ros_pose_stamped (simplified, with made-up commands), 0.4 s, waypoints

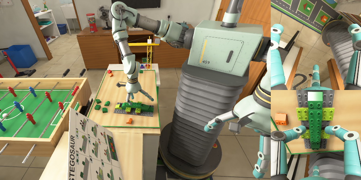R 321 -363 91, 0 0 -100, -99 11 0, 102, tips 0 -33 147, 27 16 146, -98 57 126. L 529 137 340, 0 0 -100, 0 -100 0, 142, tips 0 82 147, 71 -41 147, -71 -41 147. Base. Camera 862 31 708, -64 -45 -62, -54 84 -5
right_pose: {position: {x: 0.3209, y: -0.3625, z: 0.0911}, orientation: {x: 0.666, y: -0.746, z: -0.003, w: 0.000}}
right_gripper: {position: 0.1020}
right_thumb: {thumb_x: 0.0000, thumb_y: -0.0332, thumb_z: 0.1469}
right_index: {index_x: 0.0268, index_y: 0.0155, index_z: 0.1463}
right_middle: {middle_x: -0.0977, middle_y: 0.0566, middle_z: 0.1264}
left_pose: {position: {x: 0.5294, y: 0.1370, z: 0.3402}, orientation: {x: -1.000, y: 0.000, z: -0.001, w: 0.001}}
left_gripper: {position: 0.1421}
left_thumb: {thumb_x: 0.0000, thumb_y: 0.0820, thumb_z: 0.1466}
left_index: {index_x: 0.0711, index_y: -0.0410, index_z: 0.1465}
left_middle: {middle_x: -0.0711, middle_y: -0.0410, middle_z: 0.1465}
base: {forward: 0.0000, left: 0.0000, turn_left: 0.000}

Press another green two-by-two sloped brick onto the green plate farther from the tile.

right_pose: {position: {x: 0.3085, y: -0.3712, z: 0.0899}, orientation: {x: 0.630, y: -0.777, z: -0.003, w: -0.001}}
right_gripper: {position: 0.1041}
right_thumb: {thumb_x: 0.0000, thumb_y: -0.0335, thumb_z: 0.1470}
right_index: {index_x: 0.0291, index_y: 0.0172, index_z: 0.1465}
right_middle: {middle_x: -0.0972, middle_y: 0.0567, middle_z: 0.1268}
left_pose: {position: {x: 0.5301, y: 0.1368, z: 0.3398}, orientation: {x: -1.000, y: 0.000, z: -0.001, w: 0.001}}
base: {forward: -0.0006, left: 0.0003, turn_left: 0.000}
